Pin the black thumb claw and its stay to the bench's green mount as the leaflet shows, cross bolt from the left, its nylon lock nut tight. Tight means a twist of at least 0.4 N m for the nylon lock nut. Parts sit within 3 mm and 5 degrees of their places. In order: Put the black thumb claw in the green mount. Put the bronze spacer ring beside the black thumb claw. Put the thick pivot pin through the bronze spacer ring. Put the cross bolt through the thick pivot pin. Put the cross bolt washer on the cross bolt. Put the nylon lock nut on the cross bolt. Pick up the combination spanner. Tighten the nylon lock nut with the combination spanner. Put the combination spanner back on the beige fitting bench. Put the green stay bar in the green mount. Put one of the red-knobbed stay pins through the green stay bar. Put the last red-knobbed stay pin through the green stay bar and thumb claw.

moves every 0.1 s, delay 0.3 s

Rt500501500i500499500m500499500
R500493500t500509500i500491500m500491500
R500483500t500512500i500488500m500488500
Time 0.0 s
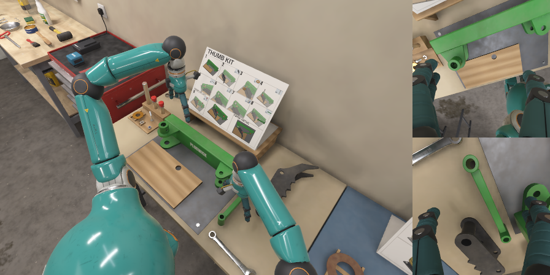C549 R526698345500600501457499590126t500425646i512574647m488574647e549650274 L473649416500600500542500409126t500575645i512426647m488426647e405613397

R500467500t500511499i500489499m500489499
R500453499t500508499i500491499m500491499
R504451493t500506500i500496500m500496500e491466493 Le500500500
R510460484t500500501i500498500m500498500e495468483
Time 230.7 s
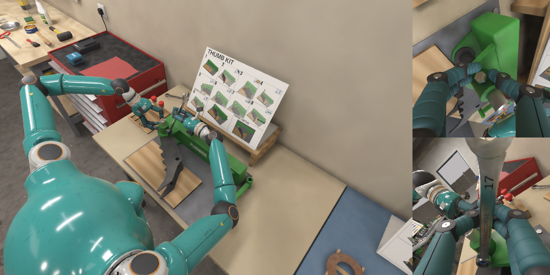C549 R460672435426500568562540567000t500502642i512502646m488503645e516687322 L443694438550586492582456537020t500520645i512487645m488478647e344634425

R474510472536499467500 L502501501481500518500
R475518474536499467500e498520483 L501501501484500516500
R479522477534499468500 L501500501488500512500
R484524482531499472500t500519487 L501501501492500508500i500499501
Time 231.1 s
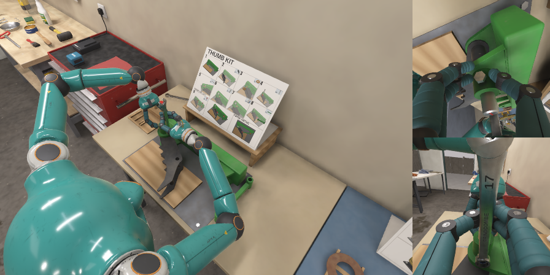C549 R449671422426500567564467570000t500502642i512502646m488503645e518694315 L443694438525590464589493545022t500520646i512482646m488480646e362637431

R488520488524500478500 L501501501495500505500
R494511494513500488500i500482491 L500500500i500499500
hold
hold
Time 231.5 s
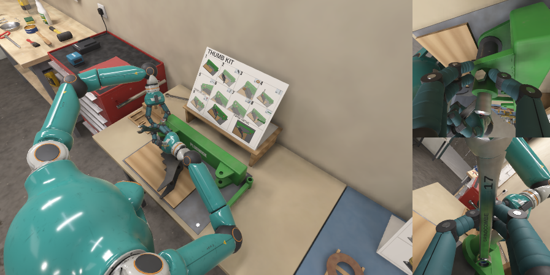C549 R441681413426500567537416540000t500502642i512502646m488503645e515702309 L443694438511586449589515544022t500520646i512481647m488481646e372639433

L500501501499500501500t500498500i500502500m500501500
L500502501497501503500t500495500i500505500m500505500
L500502501496501503500t500495500
L500501501497500502500t500495500i500505500m500505500
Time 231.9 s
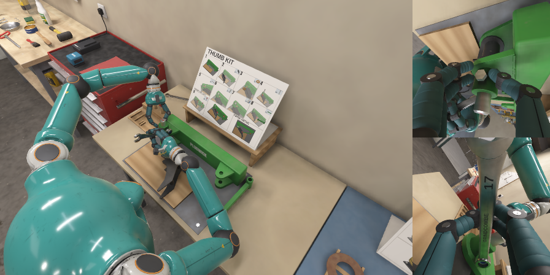C549 R440682412426500567531411534000t500502642i512502646m488503645e515703308 L443694438510585448588516544022t500520646i512480646m488481646e372640433

R499500500 Lt500495500i500505500m500505500
Lt500499500i500505500m500500499
Ri500483491 Li500505500m500500499
Rm500484491 Li500505500
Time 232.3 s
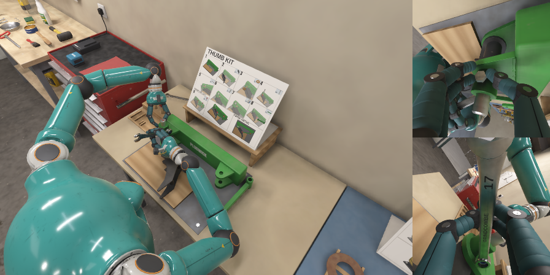C549 R440682412426500567531411534000t500502642i512502646m488503645e515703308 L443695438507583444588521543013t500515646i512486647m488485647e375641433

Li500505500
Li500505500
Lt500489496i500506497m500507498
Lt500479490i500512493m500515494
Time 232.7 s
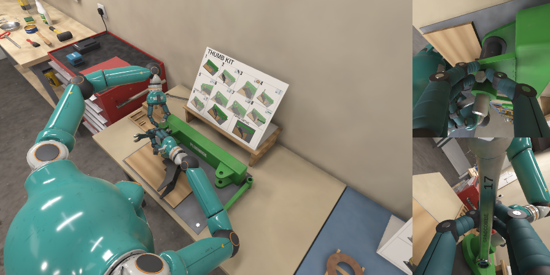C549 R440682412426500567531411534000t500502642i512502646m488503645e515703308 L443695438507583444588521543010t500515646i512492647m488484646e375641433

R501499500499500500500 Lt500473485i500516490m500521491
R502495502496500504500t500519486 L499500500501500500500t500476486i500512493
R504490504491500508500 L499500499502500498500i500509495m500523490
R507485508484500514500 L498499499505500495500
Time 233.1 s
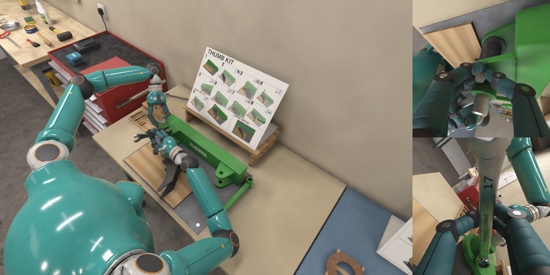C549 R440682412426500567531411534000t500502642i512502646m488503645e515703308 L443695439507583444588521543001t500511645i512501642m488484646e375641433

R511482512479500520500e507483511 L498499499507500493500
R516481517474500524500e506481513 L498499499510500491500i500507496
R520482521470500527500 L498499499512500489500
R524486525466501531500 L497500499514500487500
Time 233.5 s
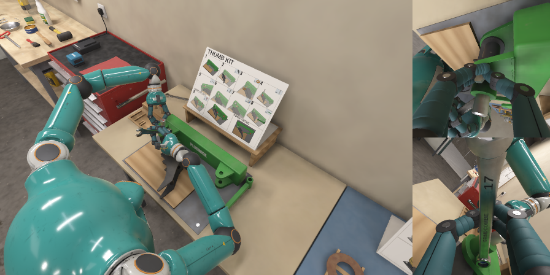C549 R442677415426500567545426549000t500503641i512502646m488503645e517698312 L443695439511585449589515544000t500510644i512504641m488484646e370639433

R526491527465501532500 L497500499515500485500
R527498529464500532500 L497500499516500485500
R527505529464500533500 L497501499517500485500
R525512527465501532500e493490515 L497501499517500485500
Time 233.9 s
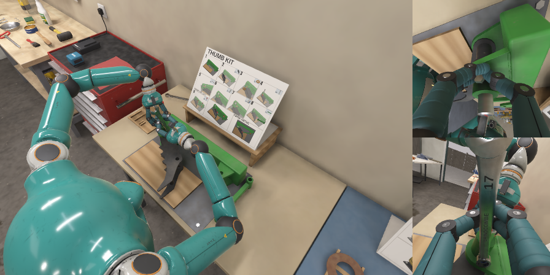C549 R451670424426500567566481573000t500503641i512502646m488503645e517691318 L443694438526590465589491544000t500510644i512504641m488484646e357636430

R523518524467501531500e493491514 L497501499516499485500
R519521520469501528500 L498501499515499486500
R516522516472501525500t500519486 L498501499513500487500
R511518511479501519500 L498501499510500490500
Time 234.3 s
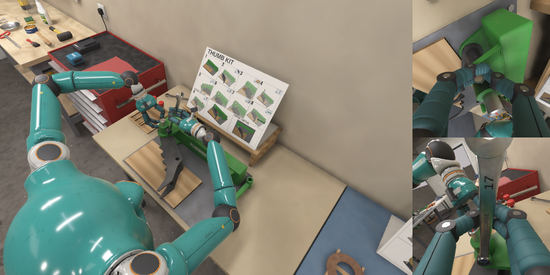C549 R462673437426500567557551564000t500503641i512502646m488503645e513686325 L443694438546588487584462538000t500510644i512504641m488484646e343634424

R507513506486501513500 L499500500507500493500
R503507503493500506500 L499500500
R502503501498500501500
hold
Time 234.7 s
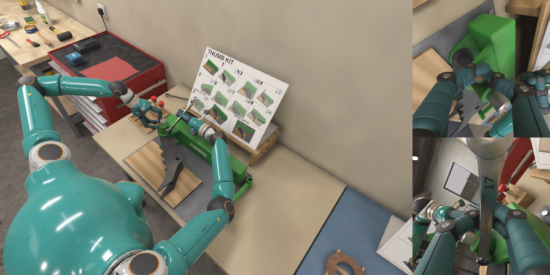C549 R468682443426500567533587537000t500503641i512502646m488503645e510686329 L443694438560580502576442530000t500510644i512504641m488484646e336632420

hold
R500498499502500498500 Lt500482491i500505497m500518493
R499496498504500496500i500484492 Lt500494497i500502499m500506498
R498493497507500494500 Lt500501500i500499500m500499500
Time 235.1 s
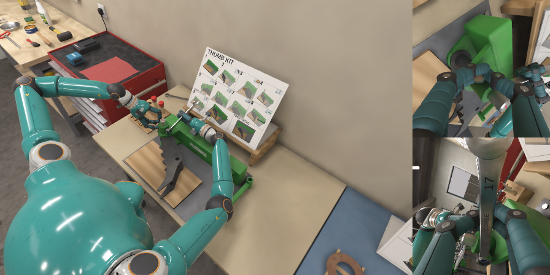C549 R468683443426500567530589533000t500503641i512502646m488503645e509685329 L443694438561579503575441529000t500510644i512504641m488484646e336632420

R496490495511500490500 L500501500500500500500t500502500i500498500m500498500
R492484491518500483500 L500501500497500503500t500502500i500496500m500497500
R487479487525500477500 L501500501493500507500t500503500i500495500m500496500
R481479481530499472500e512503487 L502499501488500511500t500507500i500484503m500495500
